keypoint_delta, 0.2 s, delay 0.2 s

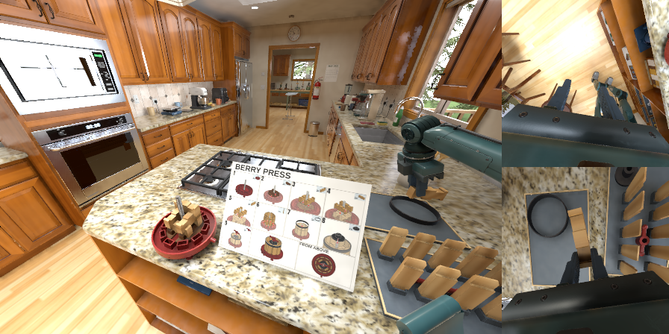R 532 320 436, 37 93 -4, -11 0 -99, 21. L -512 256 106, -1 100 -2, 89 2 45, 52. Base. Camera 527, 0 48 88, 100 0 0

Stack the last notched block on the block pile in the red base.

R405431471489499517511499539 L500500500 B500500500
